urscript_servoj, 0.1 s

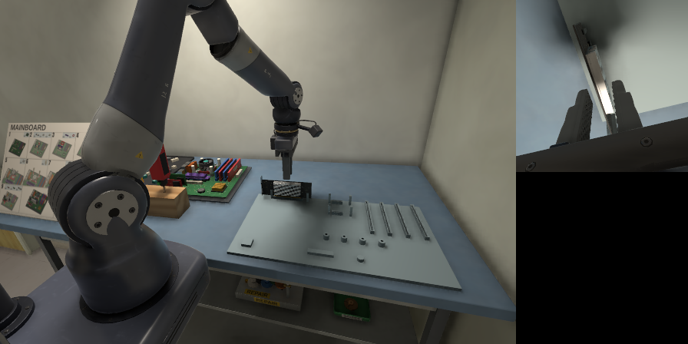R joints 28 39 85 0 56 62, 474 -217 106, 0 1 -100, -100 0 0, 25. Torso joints 539. Base. Camera -183 -334 424, 86 28 -42, 27 -96 -7
servoj([0.4849, 0.6860, 1.4878, 0.0069, 0.9708, 1.0809])
rq_move(198)
set_torso([0.539])
set_base([0.000, 0.000, 0.0000])

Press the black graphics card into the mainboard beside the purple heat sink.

servoj([0.4829, 0.6890, 1.4926, 0.0045, 0.9619, 1.0845])
